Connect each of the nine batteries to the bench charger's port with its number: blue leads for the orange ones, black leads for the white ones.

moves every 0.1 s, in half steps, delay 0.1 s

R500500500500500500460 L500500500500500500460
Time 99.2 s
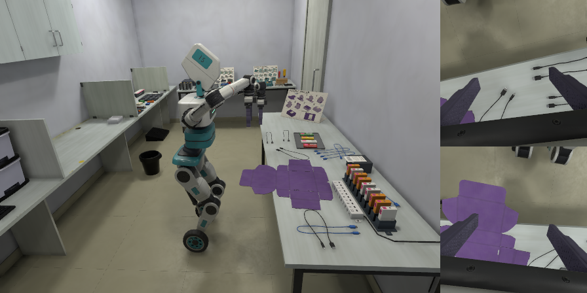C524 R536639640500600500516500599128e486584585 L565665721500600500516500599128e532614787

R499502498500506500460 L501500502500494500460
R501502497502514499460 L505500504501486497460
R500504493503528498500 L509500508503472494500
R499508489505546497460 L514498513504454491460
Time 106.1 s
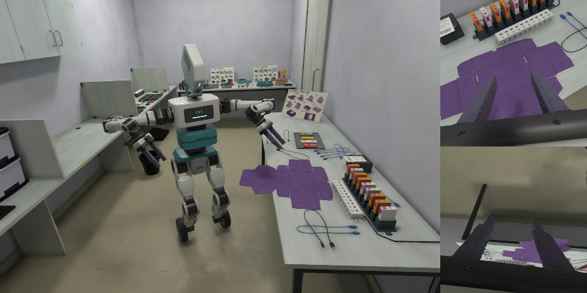C524 R405665566556582487523500597070e320627626 L576659588562571467453500412062e572621678

R502500499 B500500446
B500500452
B500500460
B500500468
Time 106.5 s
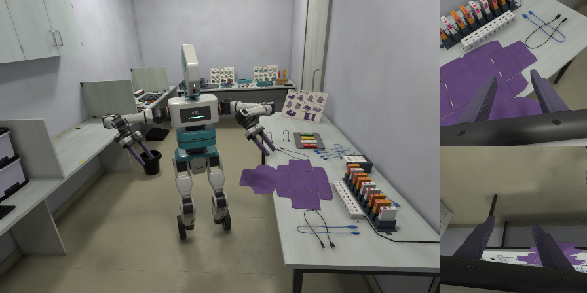C524 R383665574553582477540500592070e309627651 L556659566556571456438500421062e566621653

L503500501 B500500475
R502500499 B500500483
L504500502 B500500491
R502500499 B502500496
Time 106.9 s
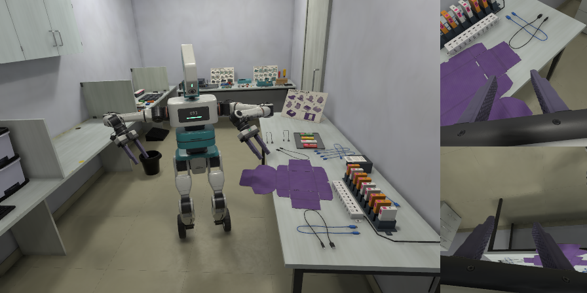C524 R377665577551582474544500590070e307626658 L549659560553571453434500425062e564621646

B510500493
L499502498 B521500486
B532499478
B542499472
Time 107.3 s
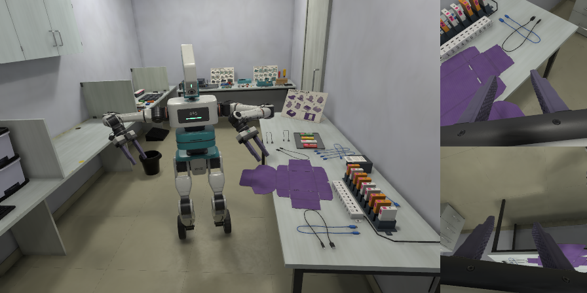C524 R374665573550582473547500588070e307626657 L545659551552571451431500427062e564621639

L498500497 B550499466
B556498462
B561497459
R498502501 B564497456
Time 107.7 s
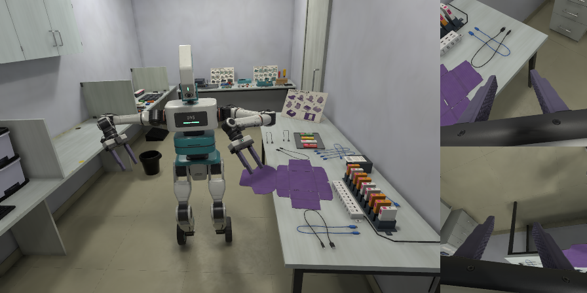C524 R364665558547582468556500583070e306626650 L531659518546571446424500435062e559621606

B565498455
B565498456
B562497458
B558497461
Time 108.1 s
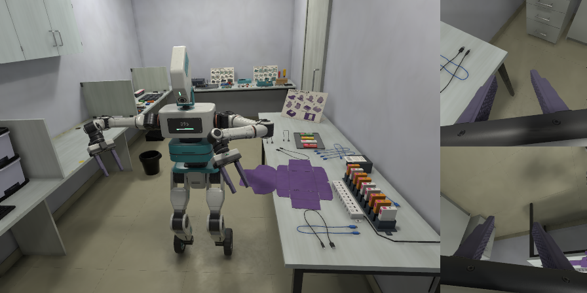C524 R348665541542582461567500574070e303626640 L509659478538571441416500446062e549621562

B551498465
B544499470
B535499476
B525500483
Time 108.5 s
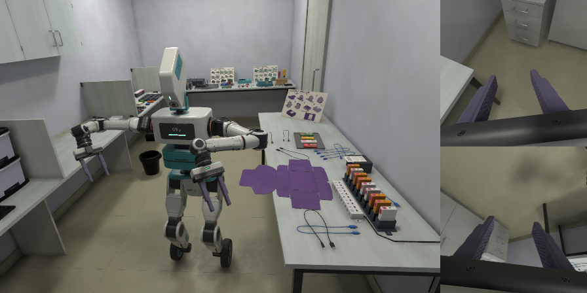C524 R335665530538582457574500567070e300626632 L488660451532571437411500455062e535621528

R500498500 L502498503 B514500490
B505500498
B503500507
R501500502 B508500516
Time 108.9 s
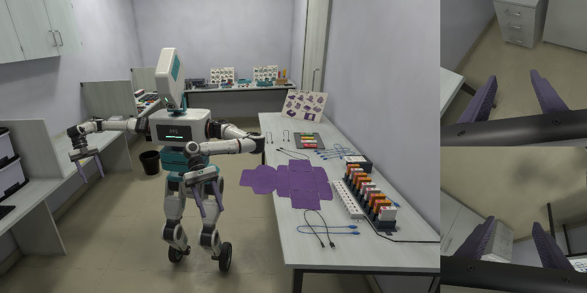C524 R332665526537582457576500565070e299626629 L483659445531571436410500457062e531621517

B515500525
R501502495 L502504496 B521501534
R501500497500498500500 B526501543
R502500499 B530501551
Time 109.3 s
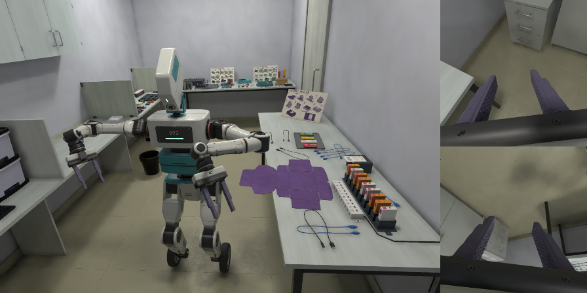C524 R338665511541582460570500572070e297626614 L497659443536571439414500449062e536621519

B534502558
L500500500 B537502564
L503502501 B540503569
R502500499 L503500501500498500500 B543503573
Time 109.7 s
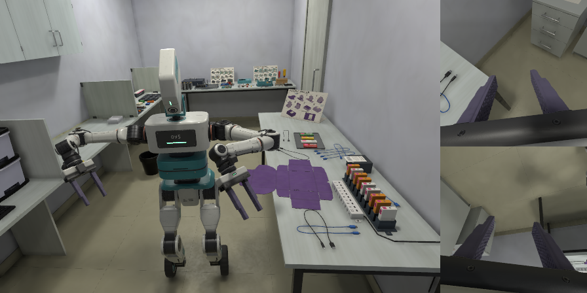C524 R356665479548582469555500584070e296626575 L524659442547571447425500434062e549621524

B545503576
B546503579
B546504580
B546504580
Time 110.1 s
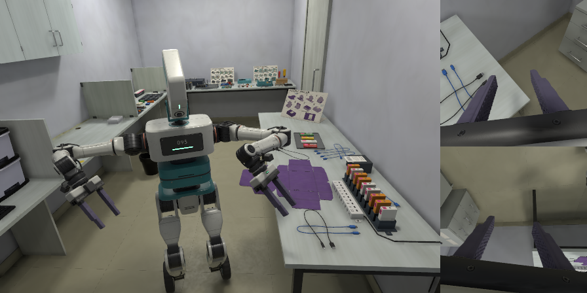C524 R387666444554582481533500594070e306626523 L560659447558571460443500418062e564621533

B545503578
B544503576
B542503573
B539503569
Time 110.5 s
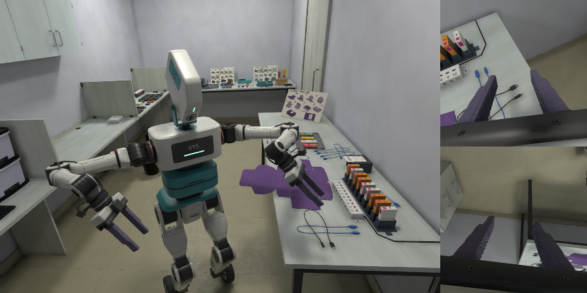C524 R426666417557582494510500599070e329626475 L593659461566571475464500407062e576621545

B536502563
B533501556
B529501549
L499500498 B524501542
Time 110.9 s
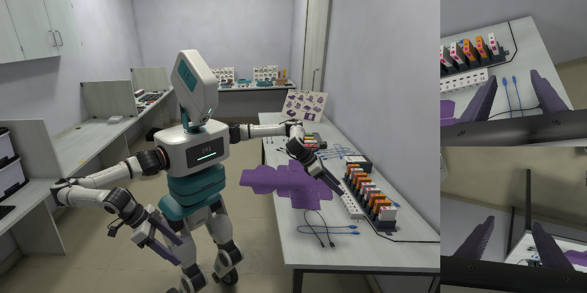C524 R460666403557582505491500600070e355626440 L616659478570571487482500402062e584621558

R498498501 B519501533
B514500524
L497498499 B509500515
R496500500 L496498498500502500500
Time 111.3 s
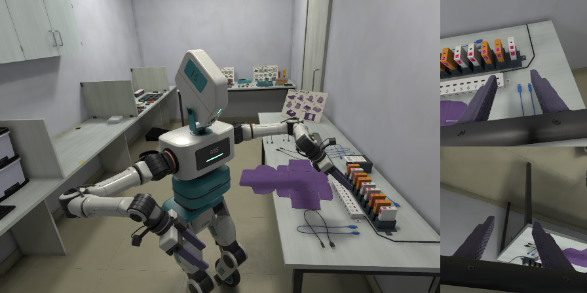C524 R479665399556582510482500598070e374626422 L626660487570571494492500400062e588621565

hold
hold
hold
R502500499
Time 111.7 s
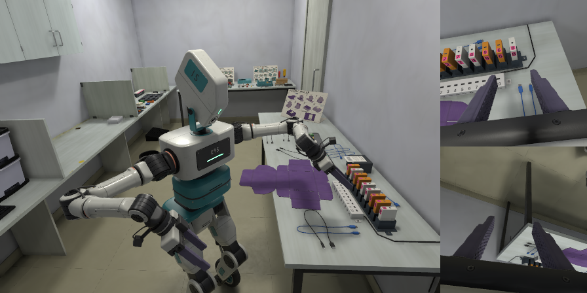C524 R478665399556582510482500598070e373626423 L626659487570571494491500400062e588621566

hold
hold
hold
L502512499
L506528499
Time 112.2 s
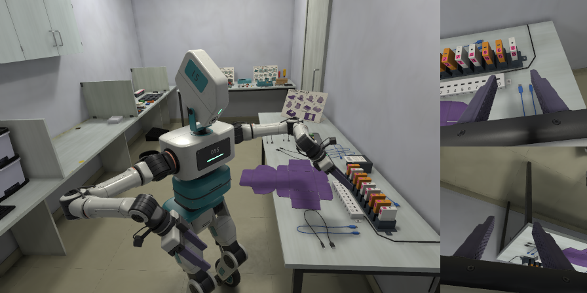C524 R478665399557582510482500598070e374626423 L626659487570571494491500400062e588621566

L511552499
L514574497
L519592496500498500500
L519602496
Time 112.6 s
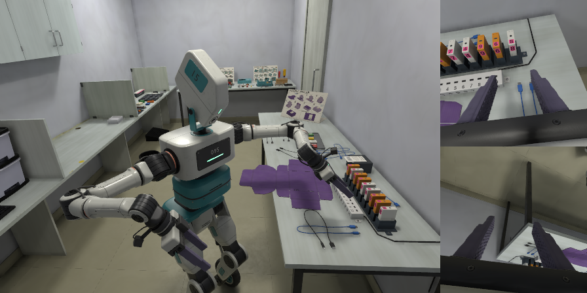C524 R478665399556582510482500598070e374626423 L629673487570571494491500400062e588625566

L516598496
L514582497
L510558497e498520492
L506536499e499510494
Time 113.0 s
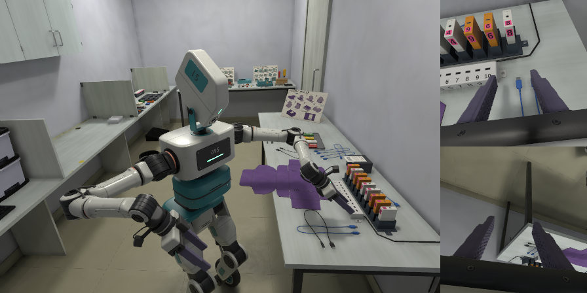C524 R478665399556582510482500598070e374626423 L632693486570571495492500400062e587634564

L504516500e500502500
hold
L500500500
hold
hold
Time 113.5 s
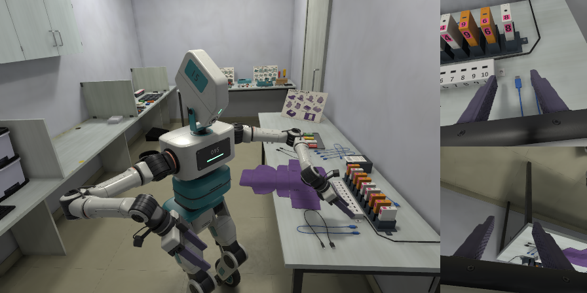C524 R478665399556582510482500598070e374626423 L633696486570571495492500400062e587635564

hold
L503514498500500500467
L510530497
L516546496
L519556494
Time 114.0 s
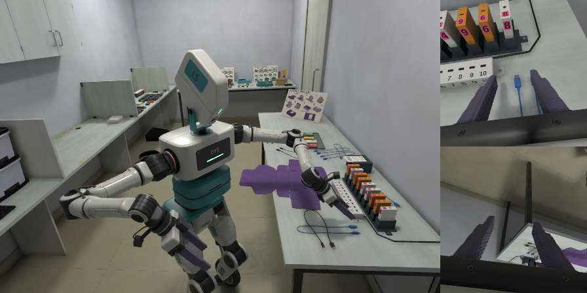C524 R478665399556582510482500598070e374626423 L635700485570571495492500400056e587638562

L518560495
L514552497499502498500
L507536496
L503522498
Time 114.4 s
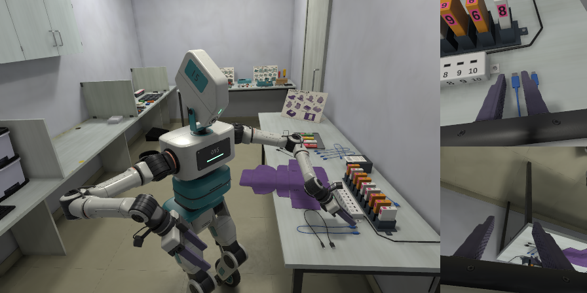C524 R478665399556582510482500598070e374626423 L638711484571571495492500400029e586642560

hold
hold
hold
L500502500
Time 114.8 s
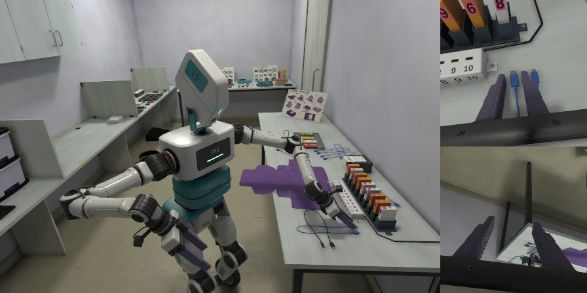C524 R478665399556582510482500598070e374626423 L638714484571570494492500400029e586644560

L500506500
L500510500
L500510500
L500508500
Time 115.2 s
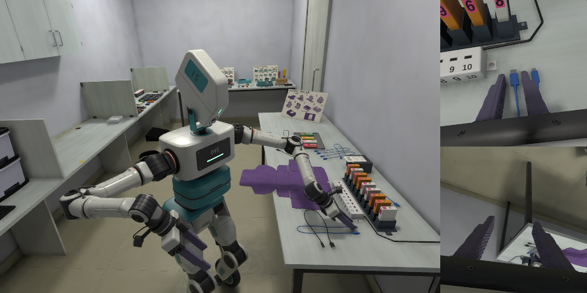C524 R478665399556582510482500598070e374626423 L638716484571570494492500400029e586644560

L500508500
L500512500
L500500500
hold
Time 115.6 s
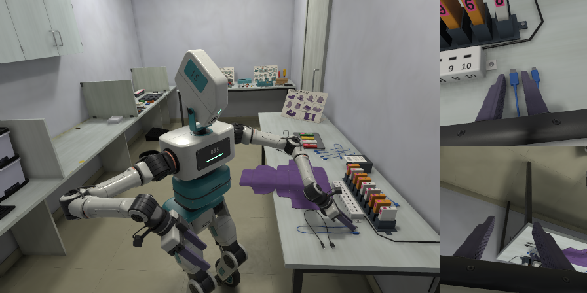C524 R478665399557582510482500598070e374626423 L638716484571570494492500400029e585645559

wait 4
L500502500
L500502500500500500471
hold
hold
hold
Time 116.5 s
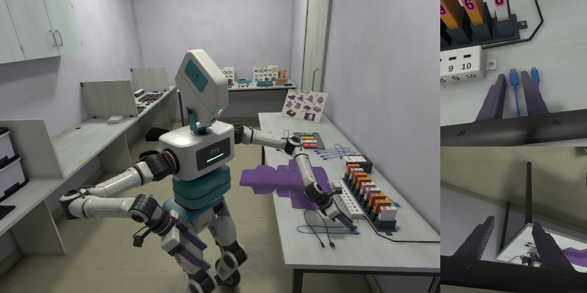C524 R478665399557582510482500598070e374626423 L638716484571570494491500400029e585645559

hold
hold
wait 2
L500492500
L500480500501500502500
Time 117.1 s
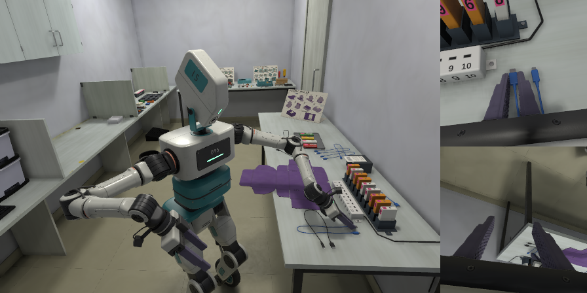C524 R478665399556582510482500598070e374626423 L638716484571570494491500400015e585645560

L502460499504504500500
L501448502511510499500
L503444505522522499500
L503442505536536498500
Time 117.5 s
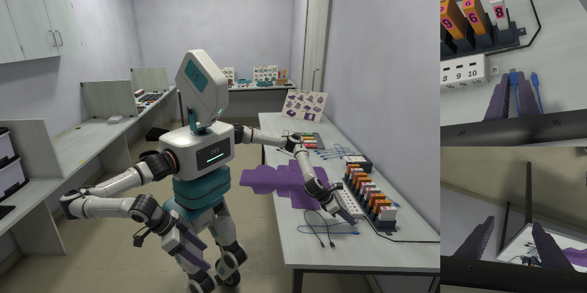C524 R478665399556582510482500598070e374626423 L638709484571571494488504401015e586641561

L504448507546546496500
L505456509554552497500
L505458509558556497500
L506458510558558497500e503456510
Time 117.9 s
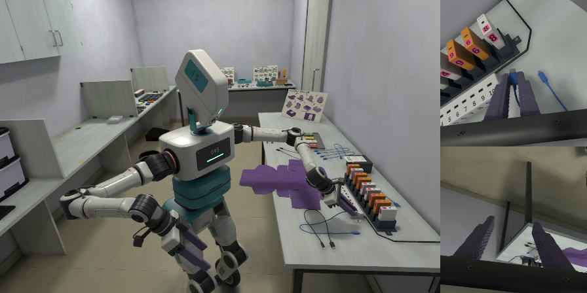C524 R478665399556582510482500598070e374626423 L639697486570571494457536417015e588633563

L506458510557558495500e500458512
L503458510557558495500e500462512
L503460510558558497500
L506460510558558497500
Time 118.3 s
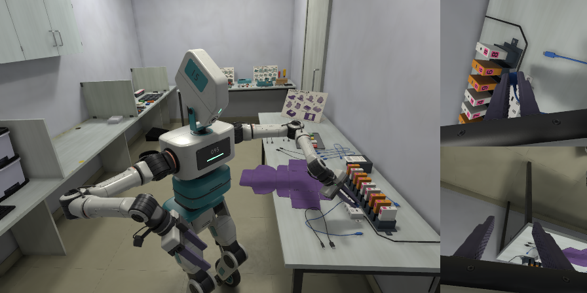C524 R478665399556582510482500598070e374625423 L640687488570571494430566473015e588622566

L508462514558558497500
L511466519558558497500
L512474525558558497500
L514480529556558498500
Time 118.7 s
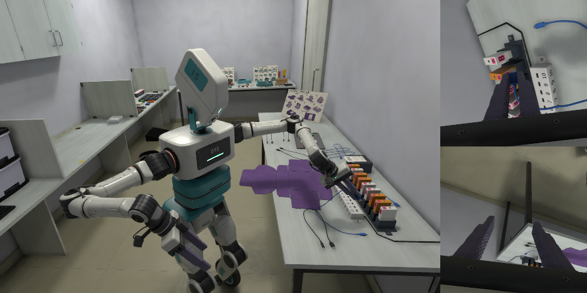C524 R478665399556582510482500598070e374625423 L642679492569572495434566534015e587616570

L515486530555558496500
L514494533557558495500
L512506530557560495500e494486522
L511518528556558498500
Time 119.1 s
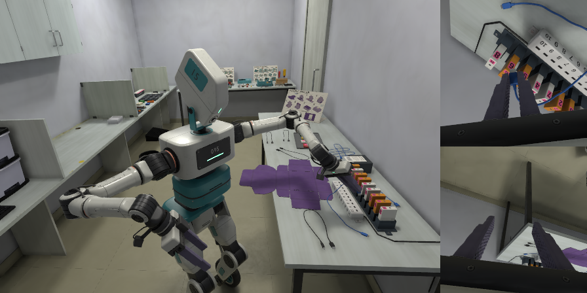C524 R478665399557582510482500598070e374625423 L645676498569572495457546578015e587614574

L509532527554554497500
L510544529546548496500
L509554532533536497500
L506554531522522499500
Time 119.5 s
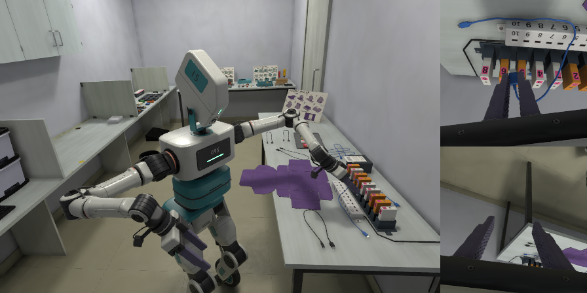C524 R478665399557582510482500598070e374626423 L647683504569572495496511599015e586613578

L505546525512512500500
L504532519504504500500e501524513
L503514510
L500504504
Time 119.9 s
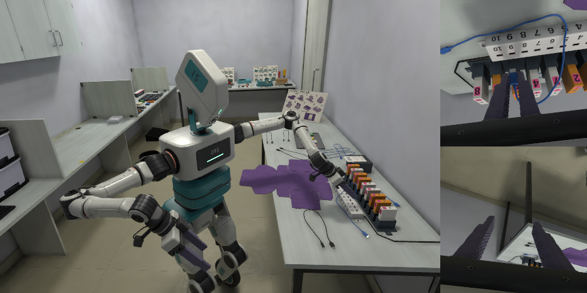C524 R478665399557582510482500598070e374626423 L648693510569573495507500600015e586618582

L500500500
hold
hold
hold
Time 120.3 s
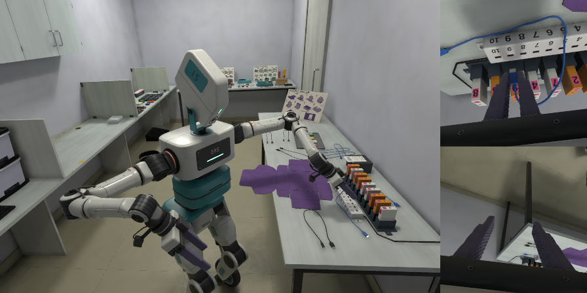C524 R478665399556582510482500598070e374626423 L648694510569572496507500600015e586618582

hold
hold
L502508499500502500500
L506516499
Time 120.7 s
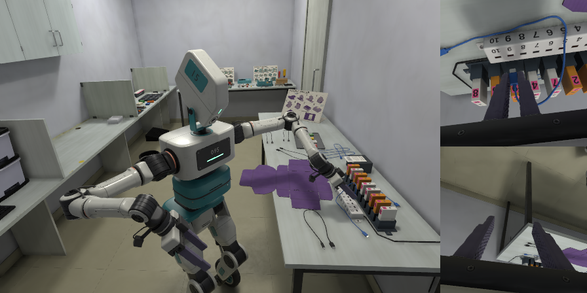C524 R478665399556582510482500598070e374626423 L648694510569572496507500600015e586618582

L508526498
L508534498500502500500
L509532499
L506526499
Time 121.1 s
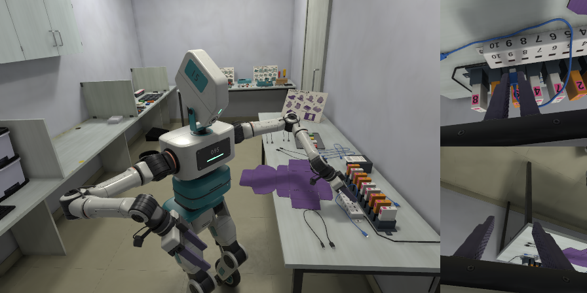C524 R478665399556582510482500598070e374626423 L650700510569572495508500600015e586621580

L503520501
L500514500
L500514500
L500516500
